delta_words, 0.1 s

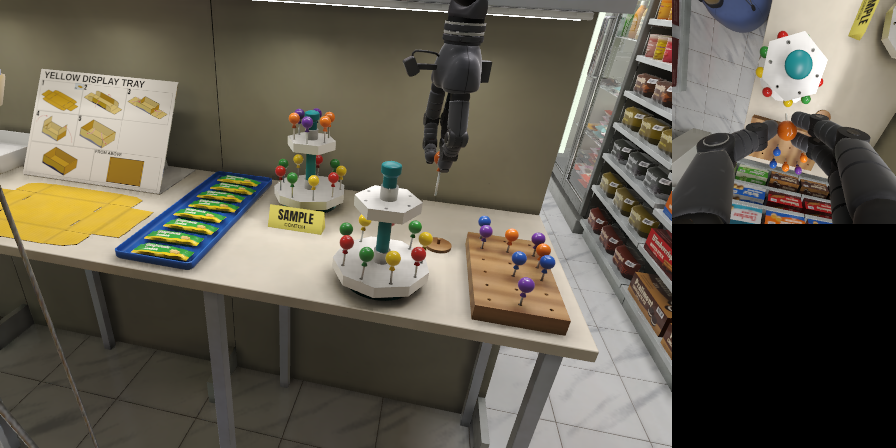R 192 233 711, 0 100 1, -2 -1 100, 16, tips 0 -19 176, 15 19 178, -15 20 178. Base. Camera 464, 2 46 89, 100 -5 0

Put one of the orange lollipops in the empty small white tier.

R left 25 up 11 away 18 tipaway 0 close 14t500511496i500491497m500491497 B500500500
